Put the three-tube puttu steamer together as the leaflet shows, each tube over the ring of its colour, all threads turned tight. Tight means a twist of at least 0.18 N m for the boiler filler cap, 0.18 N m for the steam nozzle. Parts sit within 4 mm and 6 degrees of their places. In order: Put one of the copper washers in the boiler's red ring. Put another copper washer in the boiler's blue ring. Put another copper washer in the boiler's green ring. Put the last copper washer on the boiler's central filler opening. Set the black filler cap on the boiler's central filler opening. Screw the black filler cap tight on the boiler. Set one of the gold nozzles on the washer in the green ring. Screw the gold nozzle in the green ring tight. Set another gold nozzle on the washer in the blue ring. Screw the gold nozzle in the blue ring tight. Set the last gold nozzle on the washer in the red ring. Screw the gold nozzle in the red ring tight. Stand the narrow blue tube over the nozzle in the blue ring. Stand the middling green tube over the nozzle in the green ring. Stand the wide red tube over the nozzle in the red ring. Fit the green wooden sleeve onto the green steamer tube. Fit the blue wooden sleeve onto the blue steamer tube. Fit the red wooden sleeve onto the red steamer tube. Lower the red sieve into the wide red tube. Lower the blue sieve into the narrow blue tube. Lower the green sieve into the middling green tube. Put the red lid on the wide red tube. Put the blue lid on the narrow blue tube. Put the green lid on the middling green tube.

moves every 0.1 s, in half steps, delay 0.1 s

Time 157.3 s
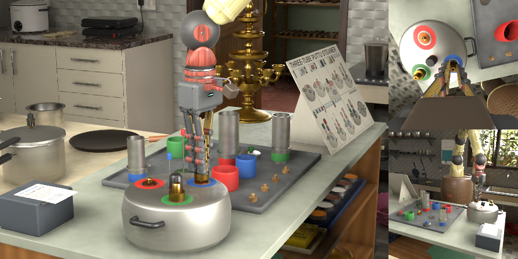C516 R498605577500600500564500577015e579470588

R504500502500586500500
R504500502500604500500
R504500502502606501500
R504500502502606501500
R504500502502604501500
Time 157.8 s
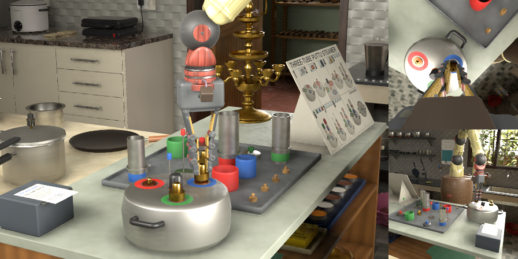C516 R498605577500600500600500509015e579470588

R504500502500606500500
R504500502500606500500
R504500502502606501500
R504500502502602501500
R504500502502584501500
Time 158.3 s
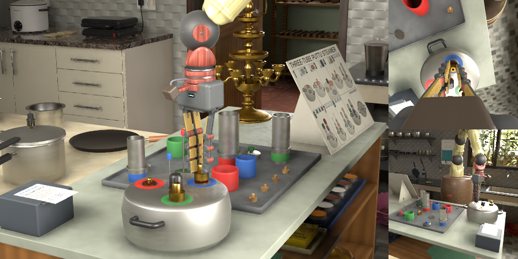C516 R498605577500600500565500424015e579470588

R504500502500562500523
R504500502500534500500
hold
hold
hold
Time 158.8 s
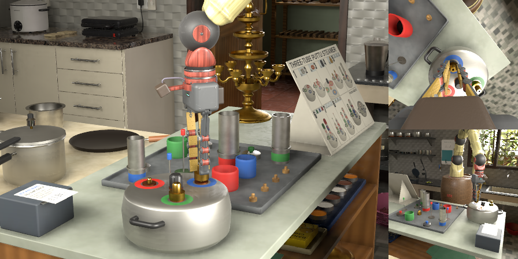C516 R498606577500600500532500405023e578470588

hold
hold
hold
hold
hold
R504508502
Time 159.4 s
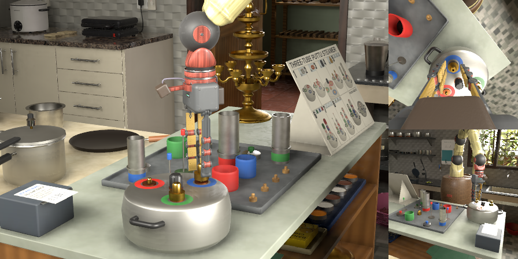C516 R498606577500600500532500405039e578470588

R504518502500494500500
R502514501500456500500
R500502500500414500500
R504496500500394500500
R504494500500390500500
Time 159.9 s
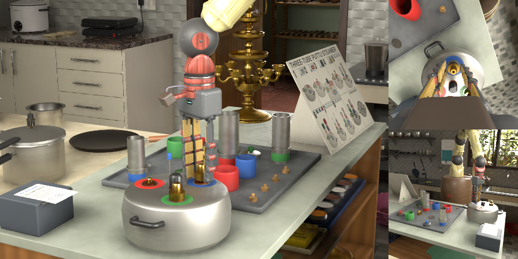C516 R498609577500600500568500427039e577472587

R504494502497390501500
R502496501498390499500
R504498502498390499500
R502496501500390500500
R502496501500392500500
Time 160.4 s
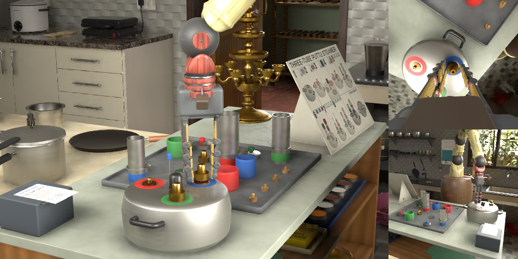C516 R498609577500600500598500519039e577472587

R504496502498392499500
R504496502498390499500
R502496501497390501500
R502496501500390500500
R504496502500390500500
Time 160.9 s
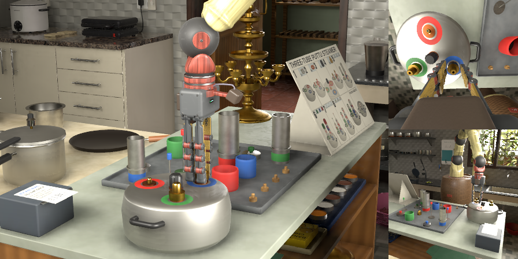C516 R498609577500600500536500593039e577472587

R503496499498390499500
R502496501498392499500
R502496501500392500500
R504496502499390502500
R504496500497390501500
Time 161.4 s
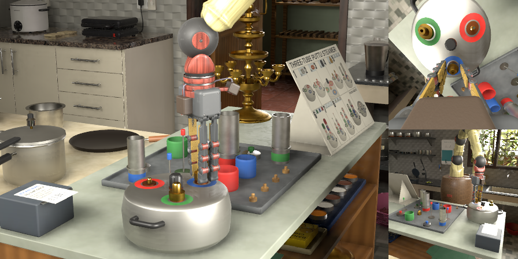C516 R498609577500600500439500580039e577472587

R504496502498390499500
R502496501500390500500
R502498501500390500500
R504496500500390500500
R504496500498392499500
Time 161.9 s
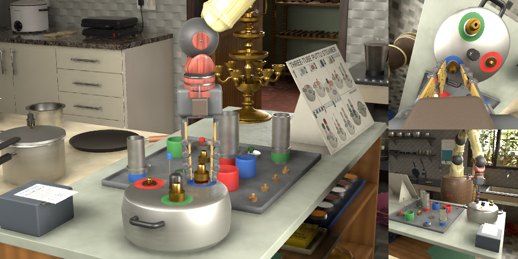C516 R498609577500600500400500490039e577472587

R502496501497392501500
R502496501497390501500
R504496502500390500500
R504496502500394500500
R503496499500412500500
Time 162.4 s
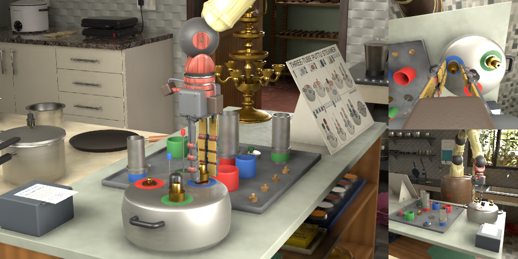C516 R498609577500600500455500410039e577472587

R502496501498438499500
R504496502500466500500
hold
hold
R503496499500502500486
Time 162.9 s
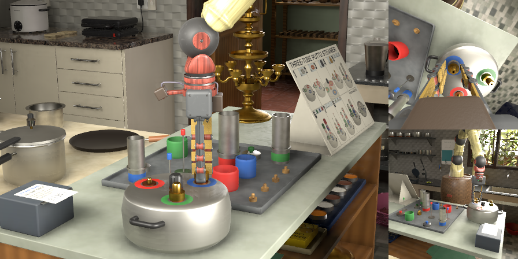C516 R498609577500600501494501400039e577472587

hold
hold
R504496502
hold
hold
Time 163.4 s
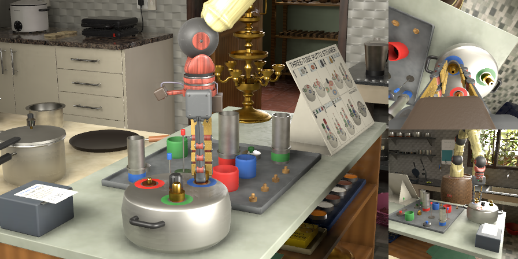C516 R498609577500600501493501400030e577472587

hold
hold
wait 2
R504496502500544500500
R504496502500590500500
R504496502502608501500
